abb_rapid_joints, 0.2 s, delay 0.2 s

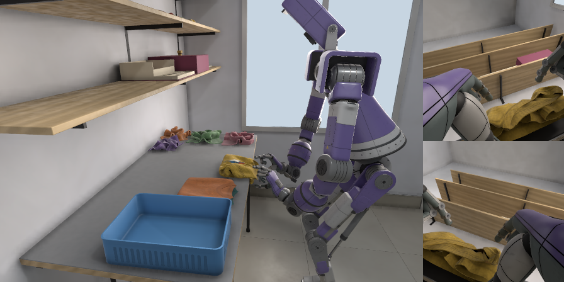R joints 27 26 -70 60 -135 -84 162, 359 -70 0, 88 45 -14, 12 6 99, 54, tips 15 0 124, 15 94 125, 6 44 74, -10 40 66. L joints 27 24 -70 59 -135 -84 161, 361 57 -1, 88 -45 -14, -13 6 -99, 54, tips 15 1 125, 15 -94 126, 6 -43 74, -10 -40 66. Torso joints 453. Base. Camera 314 1228 569, 20 -93 -32, -98 -20 -3
T_ROB_R: MoveAbsJ [26.9,25.8,-69.9,60.4,-135.1,-84.5,161.9], vmax, fine, tool0;
T_ROB_R: g_MoveTo 54.4;
T_ROB_R: Set_thumb [14.7,-0.5,124.3];
T_ROB_R: Set_index [14.6,94.0,125.4];
T_ROB_R: Set_middle [6.1,43.7,74.4];
T_ROB_R: Set_ring [-9.9,40.1,66.0];
T_ROB_L: MoveAbsJ [27.1,23.9,-69.9,59.5,-135.3,-83.9,161.3], vmax, fine, tool0;
T_ROB_L: g_MoveTo 54.5;
T_ROB_L: Set_thumb [14.7,0.6,124.6];
T_ROB_L: Set_index [14.9,-94.3,125.7];
T_ROB_L: Set_middle [6.2,-43.4,73.9];
T_ROB_L: Set_ring [-10.0,-40.2,66.1];
Set_torso [452.7];
Set_base [0.0,0.0,0.0];

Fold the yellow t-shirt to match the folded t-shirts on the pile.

T_ROB_R: MoveAbsJ [29.8,24.2,-69.8,57.0,-134.4,-83.6,164.2], vmax, fine, tool0;
T_ROB_R: g_MoveTo 54.5;
T_ROB_R: Set_thumb [14.7,-0.6,124.3];
T_ROB_R: Set_index [14.7,93.5,125.4];
T_ROB_R: Set_middle [6.1,43.7,74.5];
T_ROB_R: Set_ring [-9.9,40.0,66.0];
T_ROB_L: MoveAbsJ [30.2,22.8,-69.8,56.5,-134.8,-82.8,163.8], vmax, fine, tool0;
T_ROB_L: g_MoveTo 54.3;
T_ROB_L: Set_thumb [14.8,0.6,124.6];
T_ROB_L: Set_index [14.9,-93.7,125.8];
T_ROB_L: Set_middle [5.9,-43.6,73.7];
T_ROB_L: Set_ring [-10.0,-40.2,66.2];
Set_base [0.2,0.0,0.0];
